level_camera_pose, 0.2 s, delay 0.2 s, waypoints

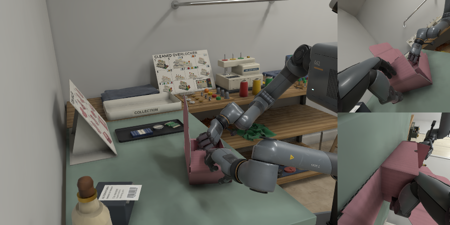R 82 547 1105, -87 50 5, -6 0 -100, 0, tips 16 36 108, 24 51 109, 6 45 64, -14 43 56. L 124 493 824, -31 79 54, 35 62 -71, 50, tips 17 -13 124, 27 -80 125, 6 -80 124, -13 -40 67. Base. Camera 581, -2 33 94, 100 5 0
R521637526413550505494500400000t500500500i500500500m500500500r500500500 L531623456469579554535562429050t500500500i500500500m500500500r500500500 B500500500

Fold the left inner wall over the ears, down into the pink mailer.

R520639527413548506494501400001t506518490i499483486 L529625471476580556527560425050r500500499
